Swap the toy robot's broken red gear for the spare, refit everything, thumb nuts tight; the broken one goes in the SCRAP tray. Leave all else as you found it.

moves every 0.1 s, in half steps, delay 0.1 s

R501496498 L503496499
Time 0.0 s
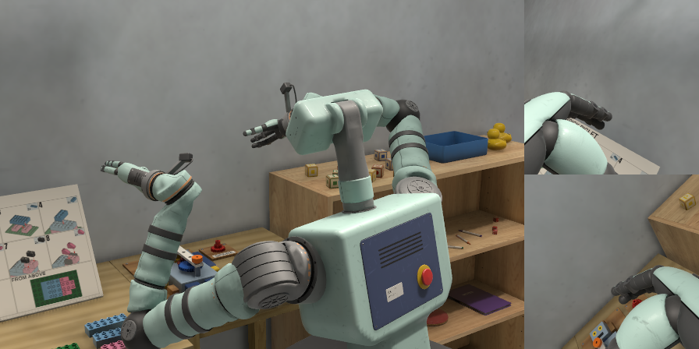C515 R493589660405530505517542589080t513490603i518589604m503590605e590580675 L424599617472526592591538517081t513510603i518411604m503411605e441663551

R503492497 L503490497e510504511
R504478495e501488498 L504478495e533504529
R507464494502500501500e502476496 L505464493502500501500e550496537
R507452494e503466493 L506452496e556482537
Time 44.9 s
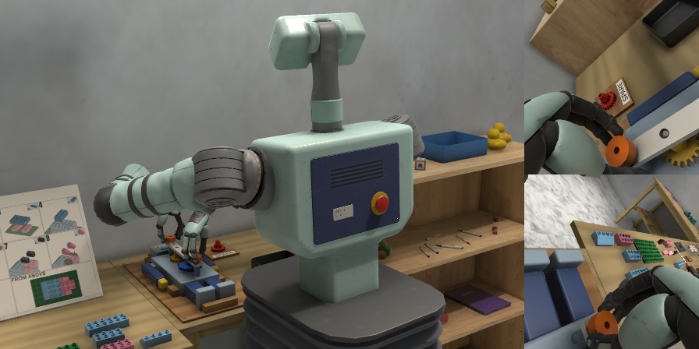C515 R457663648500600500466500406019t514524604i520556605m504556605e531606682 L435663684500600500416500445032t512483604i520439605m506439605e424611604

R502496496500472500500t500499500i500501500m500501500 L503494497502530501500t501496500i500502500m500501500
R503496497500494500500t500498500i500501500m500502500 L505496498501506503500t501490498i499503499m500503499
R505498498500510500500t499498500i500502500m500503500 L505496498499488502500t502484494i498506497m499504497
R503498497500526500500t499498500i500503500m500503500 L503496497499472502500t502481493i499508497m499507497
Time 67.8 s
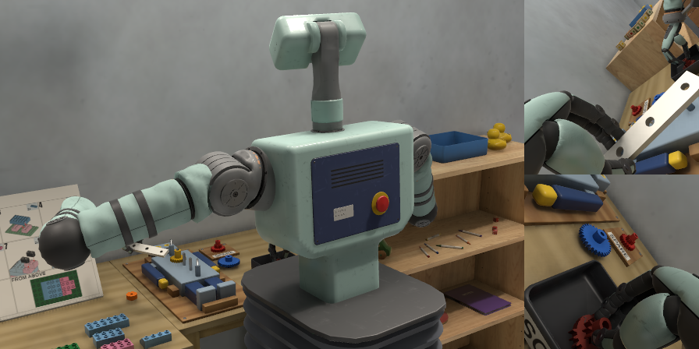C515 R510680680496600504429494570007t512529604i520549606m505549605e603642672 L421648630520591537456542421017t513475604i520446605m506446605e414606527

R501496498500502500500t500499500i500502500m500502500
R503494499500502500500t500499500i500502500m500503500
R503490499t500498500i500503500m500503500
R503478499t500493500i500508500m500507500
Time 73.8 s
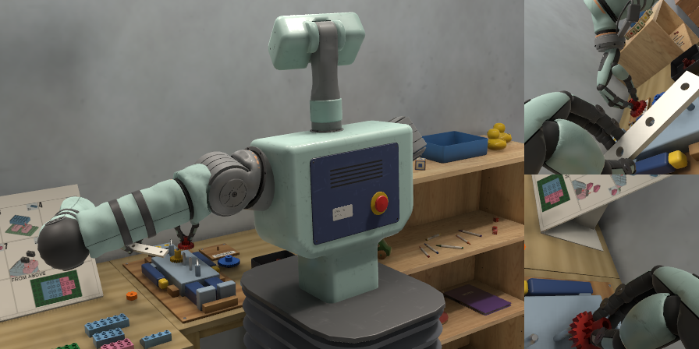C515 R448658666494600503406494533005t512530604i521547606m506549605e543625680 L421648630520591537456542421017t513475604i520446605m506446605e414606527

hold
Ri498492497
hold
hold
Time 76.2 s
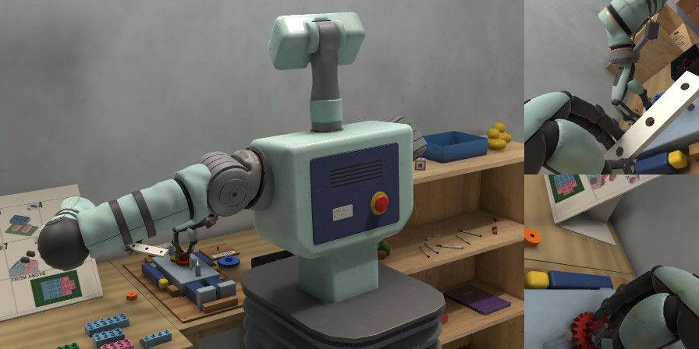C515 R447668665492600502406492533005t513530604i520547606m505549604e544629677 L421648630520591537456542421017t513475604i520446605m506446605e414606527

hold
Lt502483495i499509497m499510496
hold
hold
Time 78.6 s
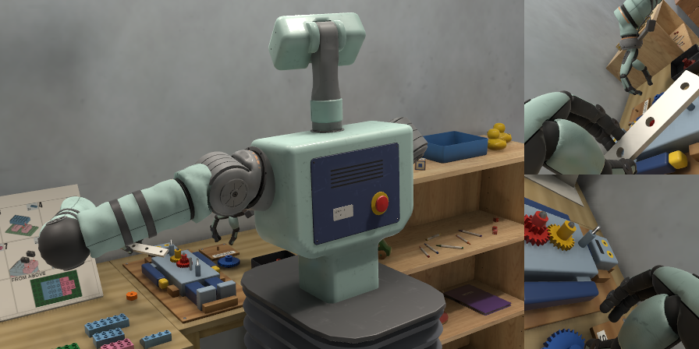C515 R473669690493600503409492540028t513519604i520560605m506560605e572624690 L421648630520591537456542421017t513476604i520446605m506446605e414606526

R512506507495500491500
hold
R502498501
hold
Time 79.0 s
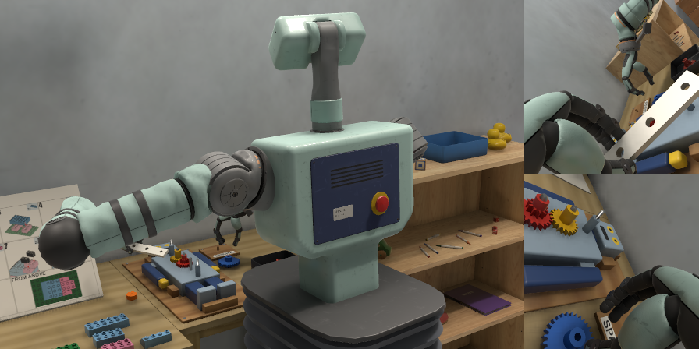C515 R475670691497600501409497541028t513519604i520560605m506560605e571623691 L421648630520591537456542421017t513476604i520446605m506446605e414606526

R503500499t500501500i500499500m500499500
R503514497t500504500
R503530497t500501500
R503534497t500505499i500499500m500498500
R503534499t500499500m500500501
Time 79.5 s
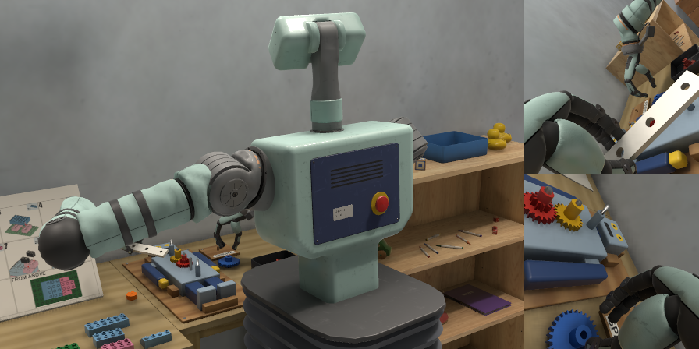C515 R475675691497600501409497541025t513521604i520559605m506559605e571626689 L421648630520591537456542421017t513476604i520446605m506446605e414606526

R503526499
R503518499t500500501i500499500m500498500
R503510499t500503501i500497501m500494500
Rt500504500
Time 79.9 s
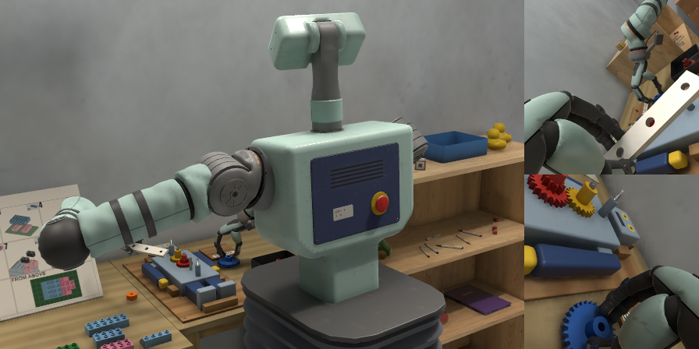C515 R475681691497600501409497540023t513521604i520558605m506557605e571628688 L421648630520591537456542421017t513476604i520446605m506446605e414606526

Rt500505500i500496500m500495500
Rt500505500i500494500m500494500
Rt500505500i500494500m500494500
Rt500499500i500496500m500500499
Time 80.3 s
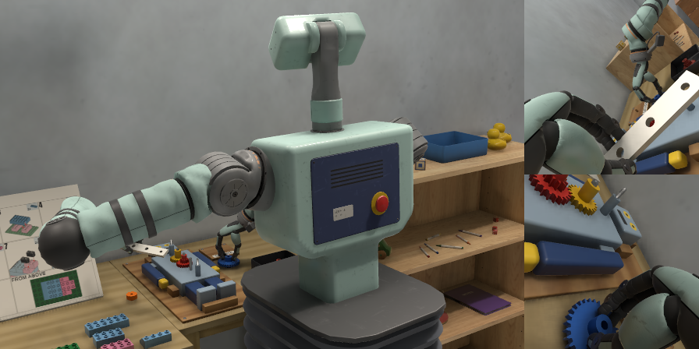C515 R475681691497600501409497541014t513525605i520553606m506551606e571628688 L421648630520591537456542421017t513476604i520446605m506446605e414606526

Rt500509497i500497498m499497498
Rt501517494i499494497m499494496
hold
R503484499
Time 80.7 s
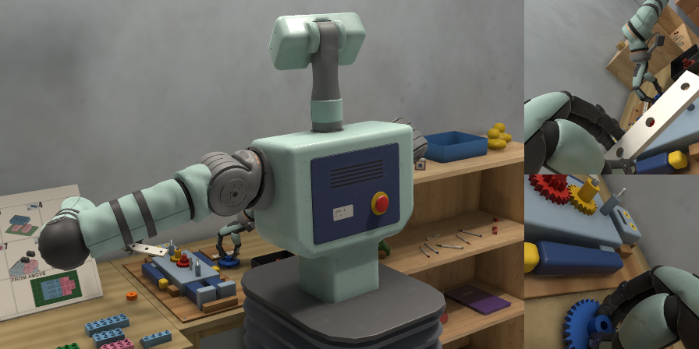C515 R475681691497600501409497541012t513527604i520552605m505551605e571628688 L421648630520591537456542421017t513476604i520446605m506446605e414606526

R503464499t502514496i499493498
R504440500
R502424496501500503500
R494428484508500512500
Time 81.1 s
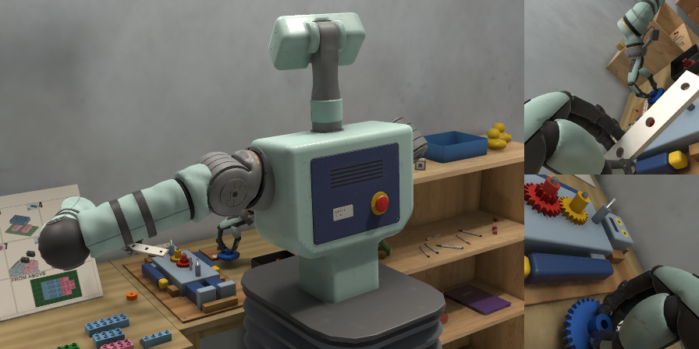C515 R475672691496600501409496541011t513527604i520553605m505550605e572624691 L421648630520591537456542421017t513476604i520446605m506446605e414606526

R487444470514498523500t501515495i498492497m500493497
R480458456516496529500t502516494i498491497m500492497e504522486
R474468445516496529500t502518493i498490497e492532479
R464474432512494523500t502519492i498489496m499491496e470534474
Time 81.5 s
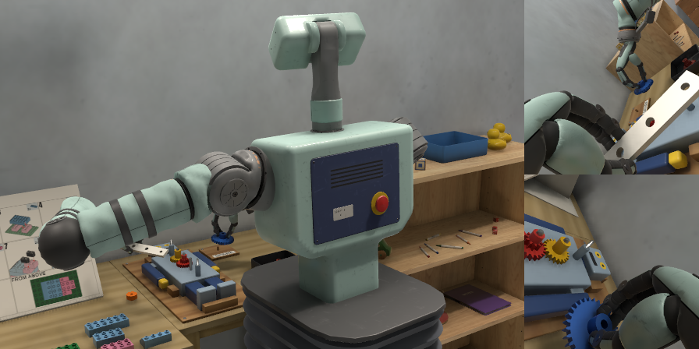C515 R470660684480597512410477538011t513528604i520553605m505550605e572628688 L421648630520591537456542421017t513476604i520446605m506446605e414606526

R454476424506494511500e446526473
R451480427498494495500
R453484432490494478500
R461492440486496472500
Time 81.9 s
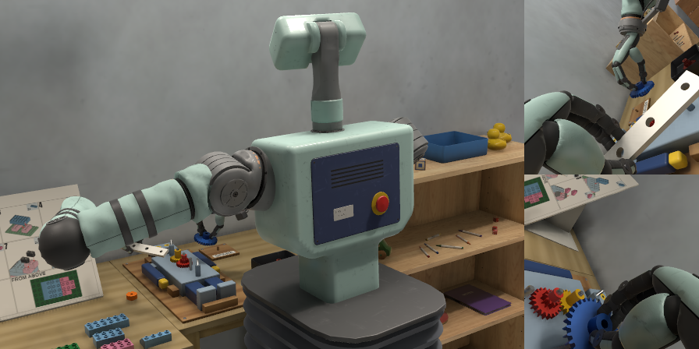C515 R459656669477596512409474533011t513528604i519553605m504550605e557630683 L421648630520591537456542421017t513476604i520446605m506446605e414606527

R467498449486496472500
R475504461487498479500
R485506474491498485500
R495504487
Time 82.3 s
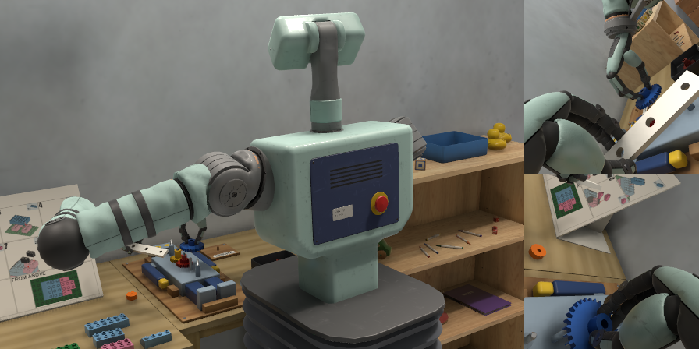C515 R452657658495600502406494533011t513528604i519553605m504550605e544627679 L421648630520591537456542421017t513476604i520446605m506446605e414606527

hold
hold
hold
R504500500
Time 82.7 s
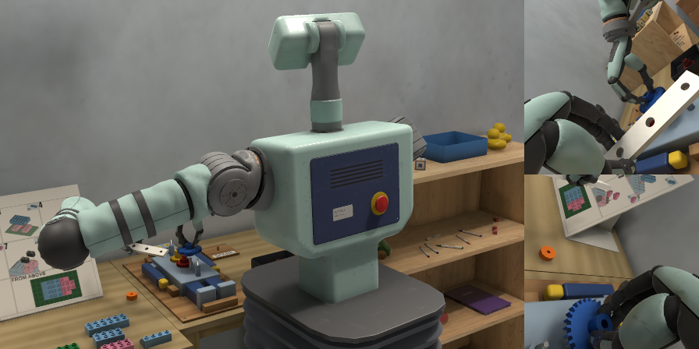C515 R452658657497600501405496532011t513528604i519553605m504550605e543627679 L421648630520591537456542421017t513476604i520446605m506446605e414606527

R504504500501500503500
R506506501500500504500t501519493m501492497
R506506501
R504506500
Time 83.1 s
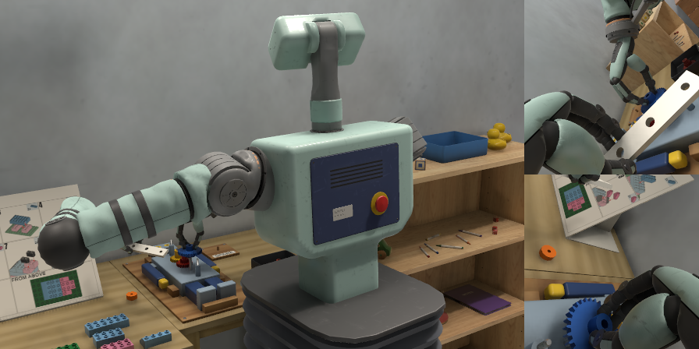C515 R452660657495600501406495532011t513528604i519553605m505550605e545628679 L421648630520591537456542421017t513476604i520446605m506446605e414606527

R502508501
R502508501
R503508499
R503506497
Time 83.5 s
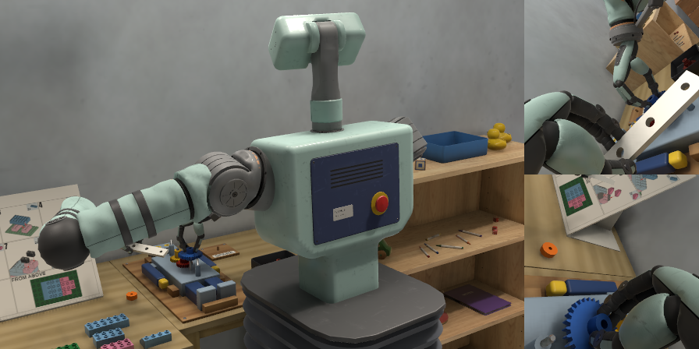C515 R452662658495600501406495533011t513528604i519552605m506550605e545629678 L421648630520591537456542421017t513476604i520446605m506446605e414606527

R503506499
R503506499
R503506499
R503506499
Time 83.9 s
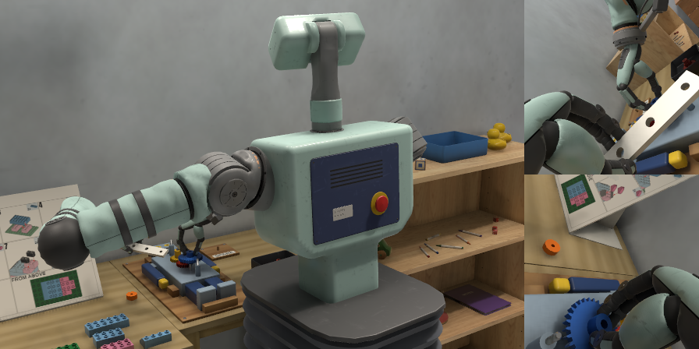C515 R452664657495600501406495532011t513528604i519552605m506550605e546630678 L421648630520591537456542421017t513476604i520446605m506446605e414606527

R503506499
R503506499
R504506500
R504506500
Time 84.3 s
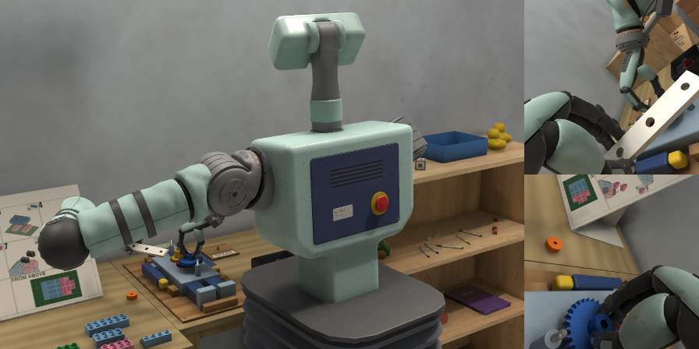C515 R452666657495600501406495532011t513528604i519552605m506550605e546631677 L421648630520591537456542421017t513476604i520446605m506446605e414606527

R503508499
R503508499
R503506499
R503504499
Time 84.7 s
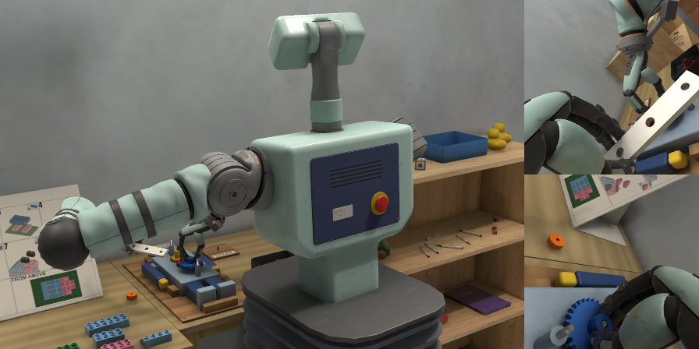C515 R452668657495600501406495532011t513528604i519552605m506550605e546632677 L421648630520591537456542421017t513476604i520446605m506446605e414606527

hold
Lt502481493i498508497m499509496
hold
hold
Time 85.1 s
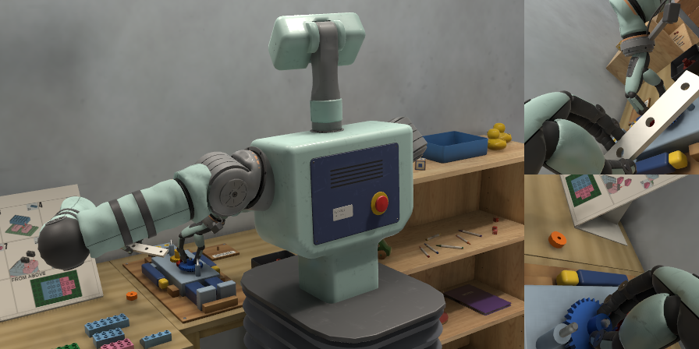C515 R452669657495600501406495532011t513528604i519552605m506550605e546632676 L421648630520591537456542421017t513475604i520446605m505446605e414606527

R503496499500502500500t501510497i500494498m499495498
Rt500501500i500499500m500499500
R503496499500502500500t500499500i500501500m500501500
R504496500500504500500t500499500i499502500m500502500
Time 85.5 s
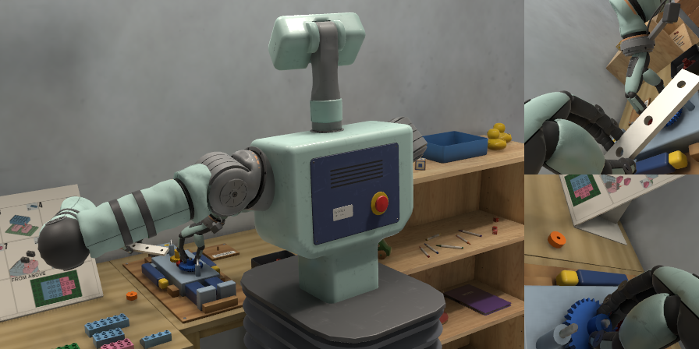C515 R452669657495600501406495533013t513526604i520553605m506551606e546632676 L421648630520591537456542421017t513475604i519445605m505446605e414606527

R504494500t500498500i499502500m500502500
R503490499t500501500i500499500m500499500
R503476499t500495500i500505500m500506500e494486508 Lt500482494m500509496
R507464499501500503500t500490500i500510500m500512500 L506498502
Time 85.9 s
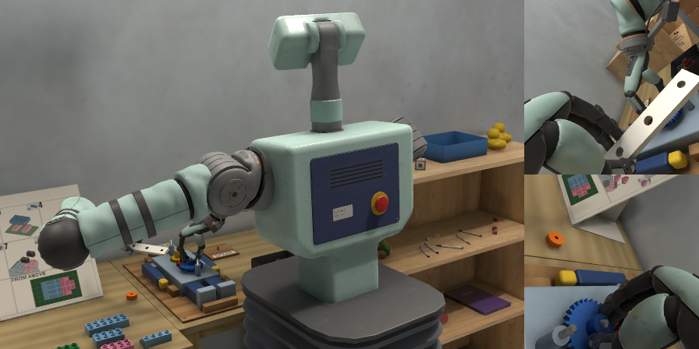C515 R452668657495600501406495535016t513525605i519555605m506553606e546631677 L421648630520591537456542421017t513475604i519445605m505446605e414606527

R527462498504498511500t500489500i500510500m500512499 L515502520497506503500
R548466501508496521500 L529504539492512508500
R566484504512496529500i501502500 L539506556488518512500
R581502504512496529500 L548508566485524515500
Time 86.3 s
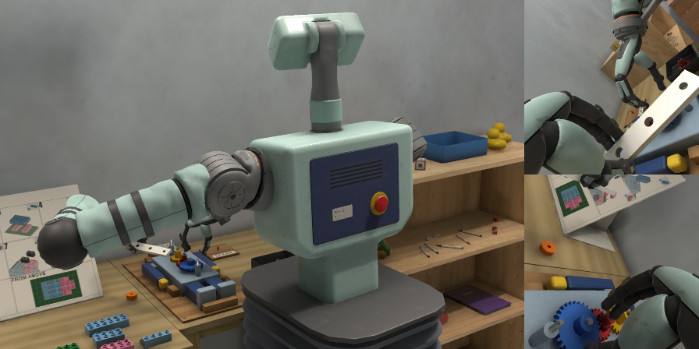C515 R459660657484598506407483533037t512515605i519565606m506564605e557634680 L425649635519593532449537422017t512475604i519446605m505446605e411608536

R593514501508494521500 L548510566484528517500
R598522501505492509500e606508511 L545510563484526517500
R591526502499492491500e579486519 L546510561483526519500
R577530503493494475500e548472525 L546510561483526519500
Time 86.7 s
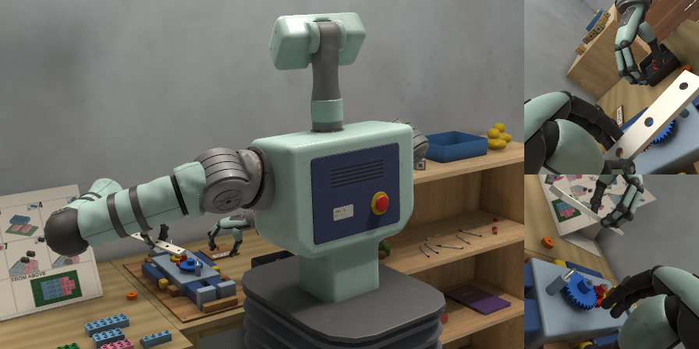C515 R478664658472596510408470527038t512514604i520565606m506565605e579636682 L435653650512598517431520431017t512475604i519446605m505446605e408610559

R561534505490496467500e523472523 L546516561484526517500
R549534503488496467500 L544522560485524515500
R535530504490496472500 L537524551488520512500
R523522501493498480500 L529520534492514509500
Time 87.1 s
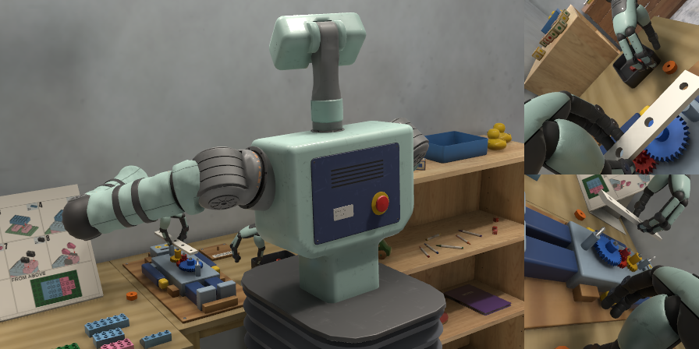C515 R491672658493600502403493525038t512514604i520565606m506565605e583631686 L444658663502600503417503444017t512475604i519446605m505446605e412611581

R513510499 L515508515
L506500502
hold
hold
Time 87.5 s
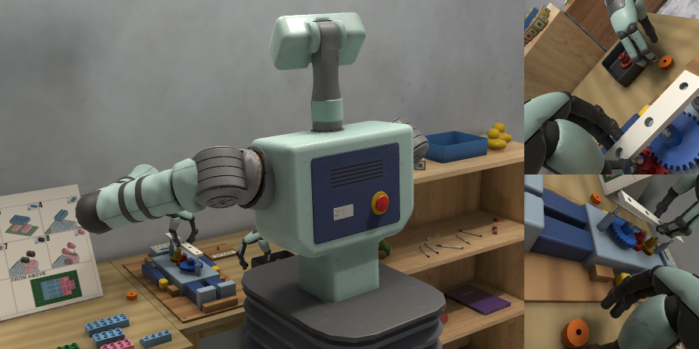C515 R494674659500600500403500525038t512514604i520565606m506565605e583630687 L447660666499600500415499448017t512475604i519446605m505446605e413611584

R501498498
hold
R501498498
R499498497
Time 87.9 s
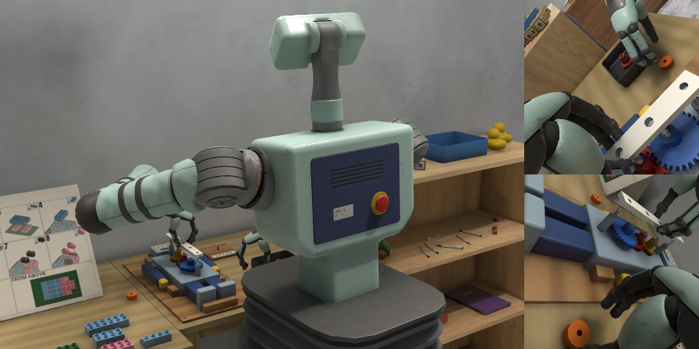C515 R493674658500600500403500525038t512514604i520565606m506565605e583630687 L447660666499600501415499448017t512475604i519446605m505446605e413611584

hold
L501496498
hold
Li499507498
L501498498
L502502496502500501500
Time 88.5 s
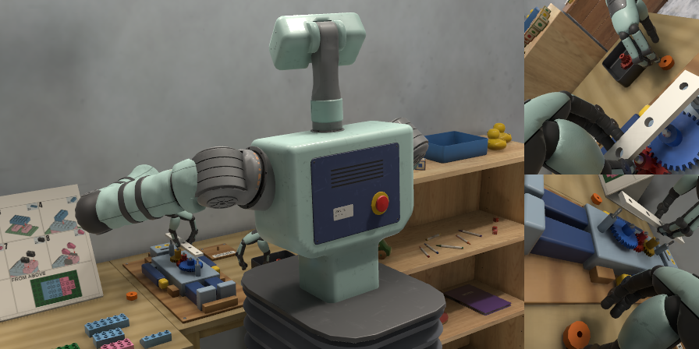C515 R493674658500600500403500525038t512514604i520565606m506565605e582631687 L447660666499600501415499448017t512475604i519446605m505446605e413611584

L502504496
L501504498
L501504498
L503502499
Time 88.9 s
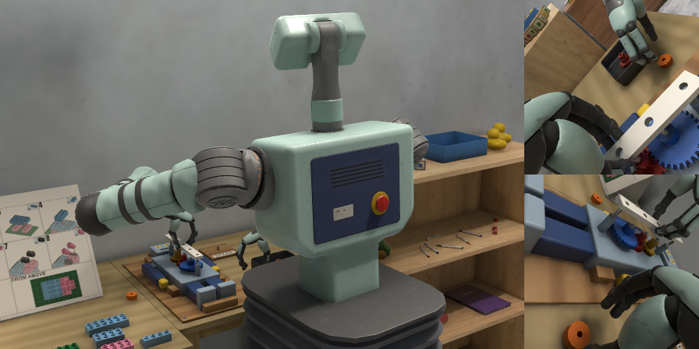C515 R493674658500600500403500525038t512514604i520565606m506565605e582631687 L446662666499600501415500448017t512475604i519446605m505446605e414612584

L503502499
L501502498
L501502498
L503502499
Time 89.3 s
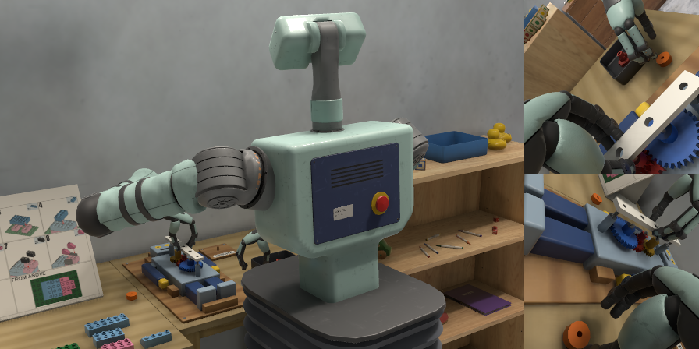C515 R493674658500600500403500525038t512514604i520565606m506565605e582631687 L446663666499600501415499448017t512475604i519446605m505446605e414613584

L503504499
L501504498
L501506498
L501506498
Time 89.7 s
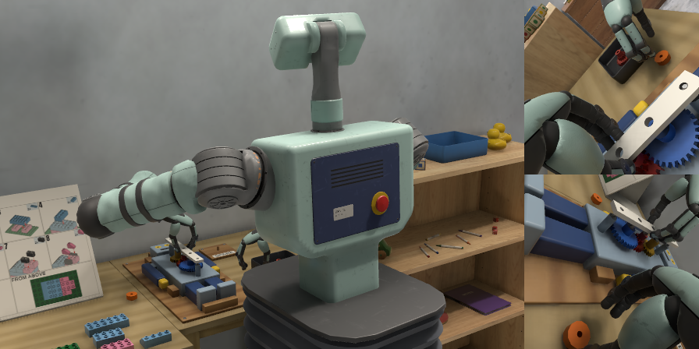C515 R493674658500600500403500525038t512514604i520565606m506565605e582631687 L446664666499600501415500448017t512475604i519446605m505446605e414614584

L501506498
L503506499
L503504499
hold
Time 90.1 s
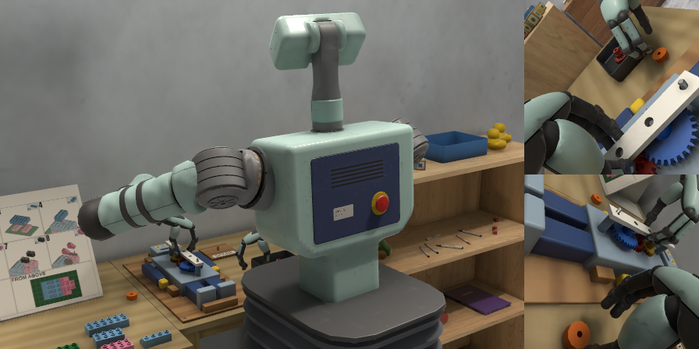C515 R493674658500600500403500525038t512514604i520565606m506565605e582631687 L447667666499600501415500448017t512475604i519446605m505446605e415615584

hold
Lt501486496i500506499m500507497
L501498498500502500500t500495499i500502500m500503499
L501498498500504500500t500501500i500499500m500499500
L501496498t500501500m500499500
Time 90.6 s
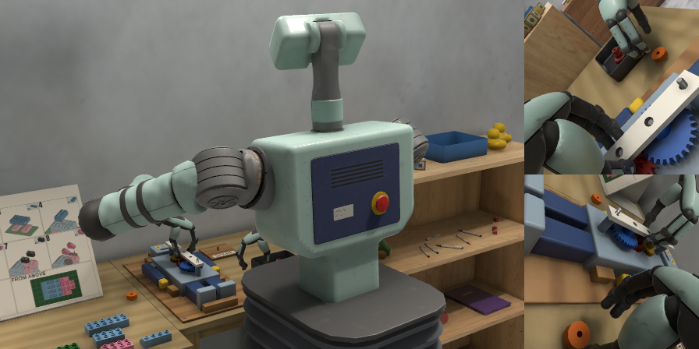C515 R493674658500600500403500525038t512514604i520565606m506565605e582631687 L446667666499600501414500449019t512476604i520445605m505445605e415615584

L501494498t500502500i500498500m500498500
L503490499t500499500i500500499m500501500
L503478499t500503500i500497500m500497500
L500466496501500503500t500508500i500491500m500492500
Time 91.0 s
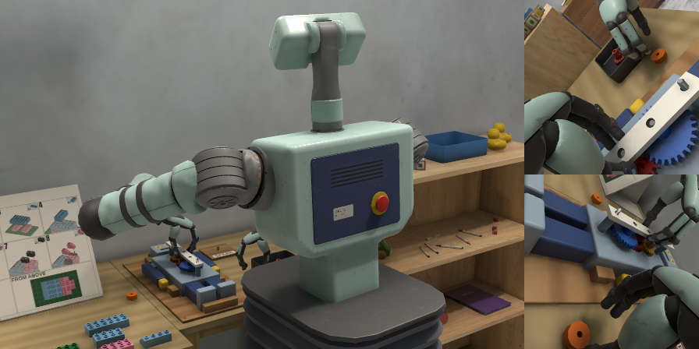C515 R493674658500600500403500525038t512514604i520565606m506565605e582631687 L447665666499600501414500449022t512478604i520443605m505444605e414614584

L490460487507498505500t500509500
L482460477515492506500t500506500i500495501
L469476465522488509500i500499500
L460496457526486511500m500499500
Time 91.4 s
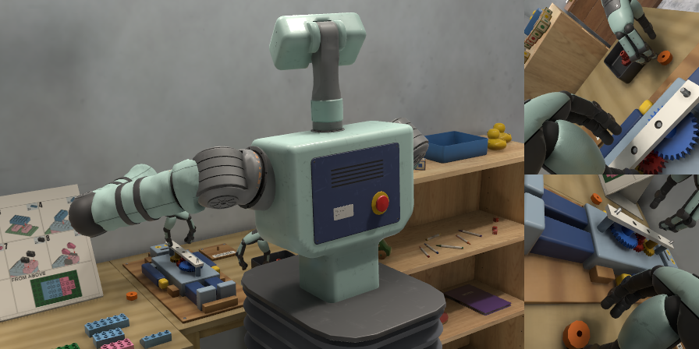C515 R493674658500600500403500525038t512514604i520565606m506565605e582631687 L442658662493599512417500445037t512485604i520435605m505436605e410610575

L453508452527482509500
L450516450525480507500e496504409
L444522448513476499500
L440526446501474492500
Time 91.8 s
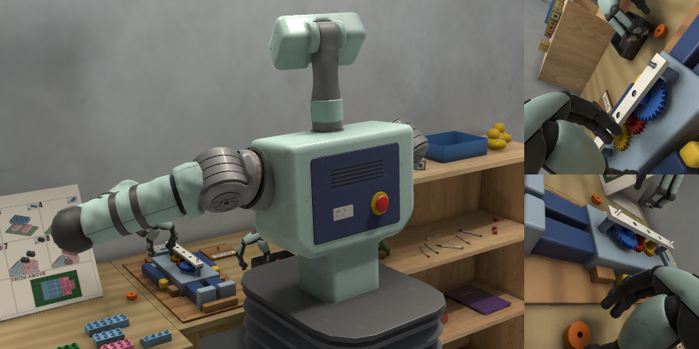C515 R493674658500600500403500525038t512514604i520565606m506565605e582631687 L430661652486596526426508433038t512486604i520436605m505435605e409611555

L446530453488476486500
L455530463478480484500
L464532472476482485500
L472534479476484485500
